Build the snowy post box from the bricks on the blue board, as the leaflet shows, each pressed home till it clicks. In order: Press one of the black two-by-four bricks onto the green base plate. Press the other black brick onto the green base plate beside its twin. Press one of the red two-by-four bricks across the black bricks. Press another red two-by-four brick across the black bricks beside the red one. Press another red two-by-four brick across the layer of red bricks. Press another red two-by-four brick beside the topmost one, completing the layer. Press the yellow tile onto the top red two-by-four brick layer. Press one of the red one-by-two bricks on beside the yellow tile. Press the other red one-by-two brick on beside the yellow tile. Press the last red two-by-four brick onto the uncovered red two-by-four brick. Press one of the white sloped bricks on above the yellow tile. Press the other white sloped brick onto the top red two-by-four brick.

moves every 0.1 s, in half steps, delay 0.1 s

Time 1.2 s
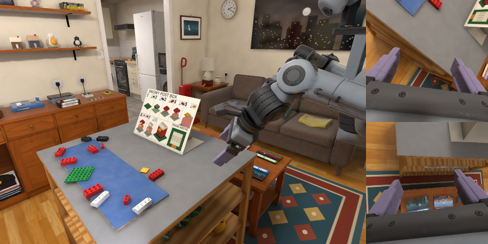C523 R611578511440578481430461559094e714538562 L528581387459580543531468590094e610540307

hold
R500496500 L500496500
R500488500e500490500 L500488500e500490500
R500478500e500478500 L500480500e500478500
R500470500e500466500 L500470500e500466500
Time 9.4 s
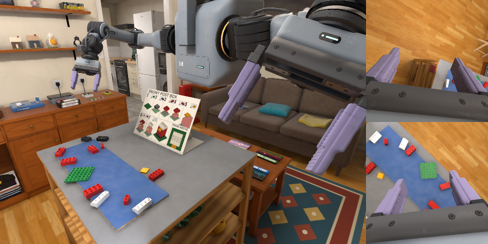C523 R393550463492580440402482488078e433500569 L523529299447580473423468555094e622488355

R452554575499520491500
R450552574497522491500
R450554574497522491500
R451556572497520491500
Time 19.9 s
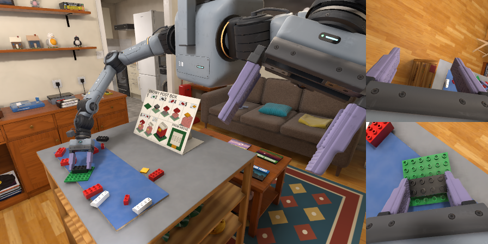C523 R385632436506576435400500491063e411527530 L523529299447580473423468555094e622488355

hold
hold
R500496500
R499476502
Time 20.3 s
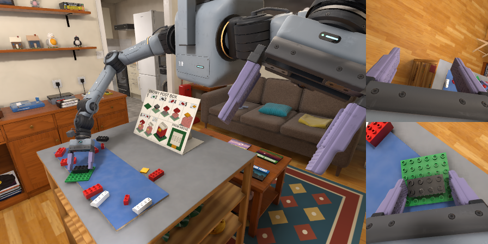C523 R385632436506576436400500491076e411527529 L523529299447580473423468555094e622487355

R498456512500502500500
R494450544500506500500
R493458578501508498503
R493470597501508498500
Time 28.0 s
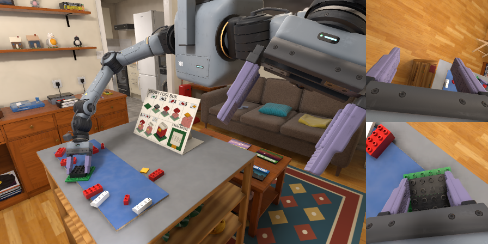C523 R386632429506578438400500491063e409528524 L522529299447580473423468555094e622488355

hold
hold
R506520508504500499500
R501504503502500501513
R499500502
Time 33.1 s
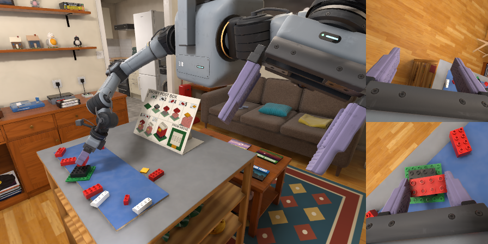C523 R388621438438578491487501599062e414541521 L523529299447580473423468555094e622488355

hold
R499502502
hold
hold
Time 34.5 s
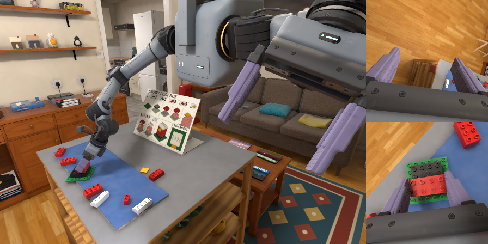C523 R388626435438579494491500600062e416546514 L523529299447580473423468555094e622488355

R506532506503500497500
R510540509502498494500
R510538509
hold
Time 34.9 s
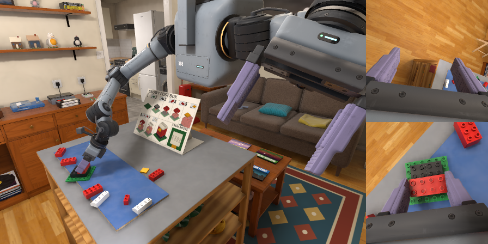C523 R388627435438578494491500600063e416546514 L522529299447580473423468555094e622488355

hold
R505518504501500496500
R502504501501500498513
R500500500500500500500
hold
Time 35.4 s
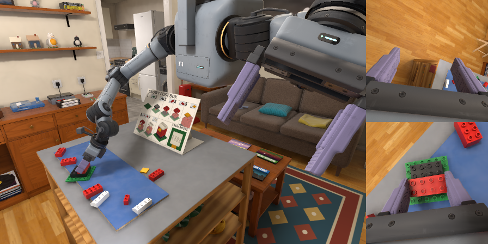C523 R388627435438578494491500600063e416546514 L523529299447580473423468555094e622488355

hold
hold
hold
R500496500
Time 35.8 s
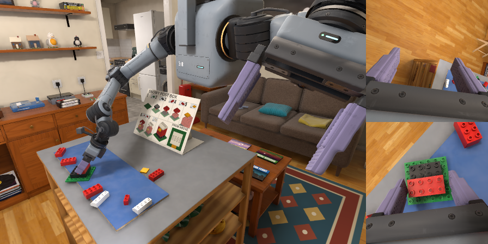C523 R388627435438578494491500600076e416546514 L523529299447580473423468555094e622488355

R498472499e500498500
R497444501e501502503
R492418506500498500500
R482404515501496503503
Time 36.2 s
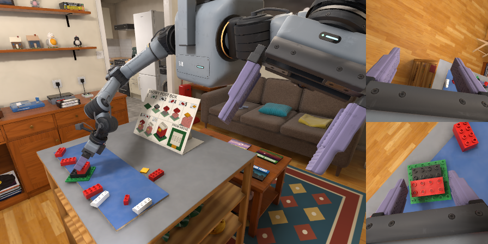C523 R388618435438578493490501600076e416546515 L523529299447580473423468555094e622488355

R465404529501496503500e479458514
R450416544e463420534
R434438560501498503500e476418566
R427464569e498440588
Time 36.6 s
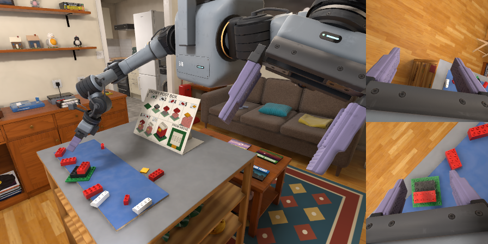C523 R381600441437578492488500599079e412537519 L523529299447580473423468555094e622488355

R424486572500496500500e516456594
R421502573499496502500e524464588
R421520573499496502500
R424532570499494502500
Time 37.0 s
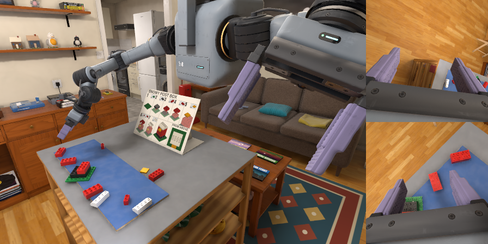C523 R364596457437577491486500599079e414526538 L523529299447580473423468555094e622488355

R427544569
R430554565499496502500
R437566557499496504500
R445574551499496504500
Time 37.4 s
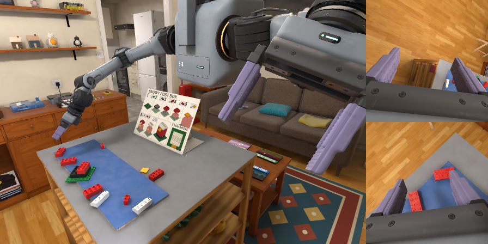C523 R348605472437577489482500598079e418524547 L523529299447580473423468555094e622488355

R465574537499496502500
R481562519
R494538506
hold
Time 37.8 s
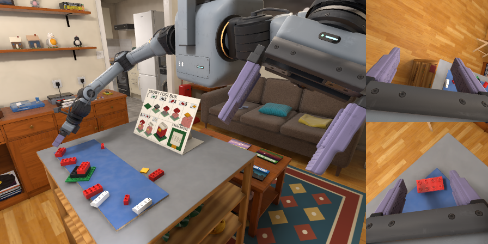C523 R339621480436576487480500598079e419529546 L523529299447580473423468555094e622488355

R501502503
hold
hold
hold
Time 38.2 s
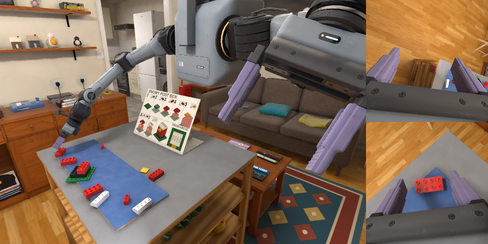C523 R339622480436575487480500598079e419529546 L523529299447580473423468555094e622488355

R492532498
R485560495500502500500
R492554493
R497530497500500500470
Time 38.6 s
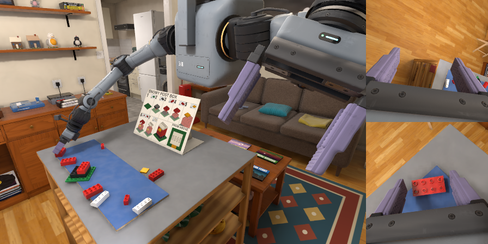C523 R337631479436575488481500598079e418535541 L523529299447580473423468555094e622488355

R499514502
R499506502
R500502500
hold
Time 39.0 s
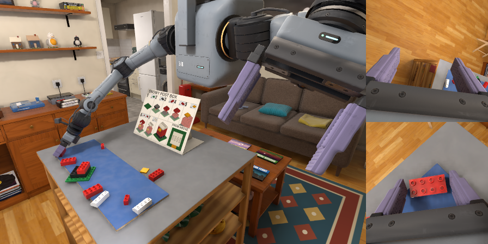C523 R337633480436576488481500598071e418535540 L523529299447580473423468555094e622488355

hold
hold
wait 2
R506478494
R516458484500502500500e496476513
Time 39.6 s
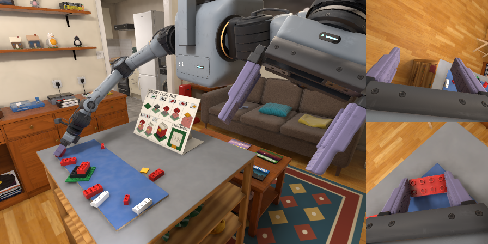C523 R337633479436576488481500598062e418536540 L523529299447580473423468555094e622488355

R532452466500504500500
R552456443500504500500
R564466433500504500500
R565474429500504500500
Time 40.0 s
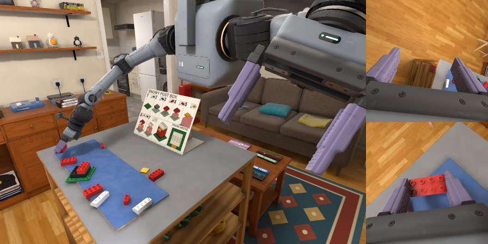C523 R346622470435575489483500599062e418532542 L523529299447580473423468555094e622488355

R568480428500506500500
R569484426
R568490428500504500500
R568492428500506500500
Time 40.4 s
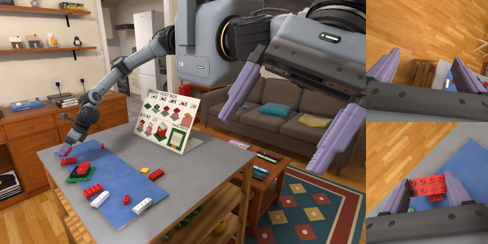C523 R361618454435575491486500599062e417535536 L523529299447580473423468555094e622488355

R571496426
R567500429501504498500
R554508444501504498500
R538514460500504500500
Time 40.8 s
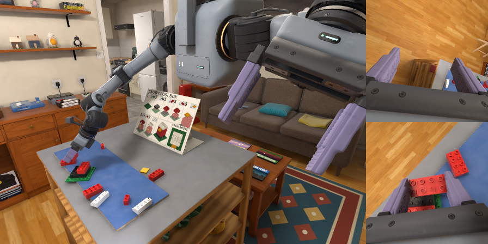C523 R376617438435576493490500599062e417545524 L523529299447580473423468555094e622488355

R520508479
hold
hold
hold
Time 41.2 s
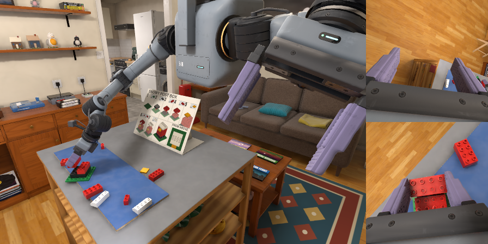C523 R380619435435575494491500600062e419550519 L523529299447580473423468555094e622488355

R501510498
R499516497500502500500
R499518497
R502518501
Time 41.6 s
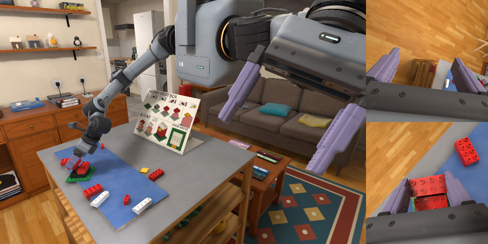C523 R380621434435575495492500600062e419550518 L523529299447580473423468555094e622488355

R502518501
R502516501
R502514501
R502510501
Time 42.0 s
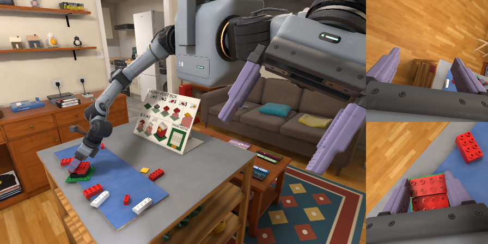C523 R380625434435575495492500600062e418549517 L523529299447580473423468555094e622488355

R502506501
hold
hold
R503504499
R503504497
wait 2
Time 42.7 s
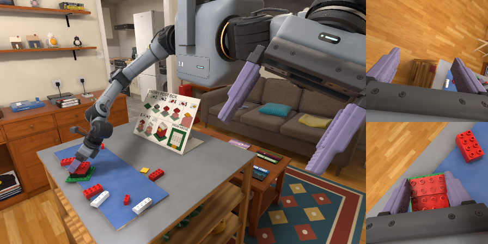C523 R381626434434575495492500600062e418549517 L523529299447580473423468555094e622488355

R502512501501500498500
R503522503
R507534504501500496500
R510540508502498494500
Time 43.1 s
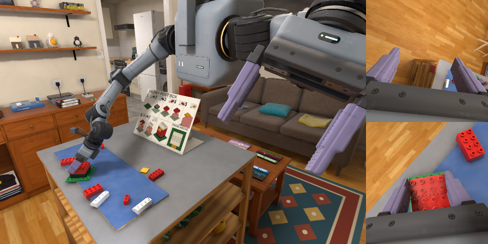C523 R381627434434575495492500600063e418549516 L522529299447580473423468555094e622488355

R510538508
hold
hold
R505520504501498496500
R502506501501500498513
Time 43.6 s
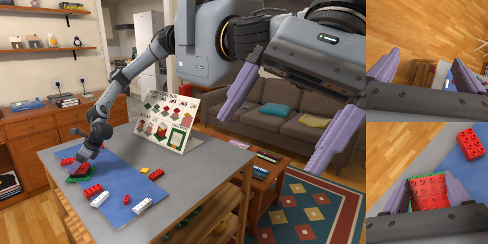C523 R381627434434575495492500600063e418549516 L522529299447580473423468555094e622488355

R500502500
hold
hold
R500502500500500500500
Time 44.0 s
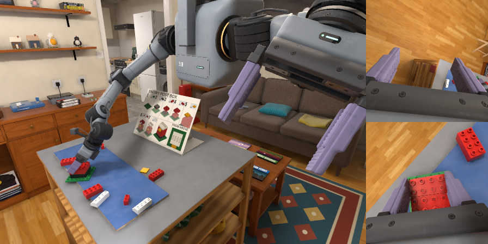C523 R381627434434575495492500600063e418549516 L523529299447580473423468555094e622488355

hold
R500496500
R500480500500496500500
R503464499500492500500
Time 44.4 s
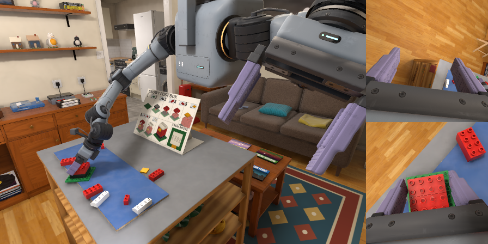C523 R381627434434575495492500600076e418549516 L523529299447580473423468555094e622488355

R509458497501480498500
R521460494501468498503e481456532
R529466495500464500500
R537474495501464498500
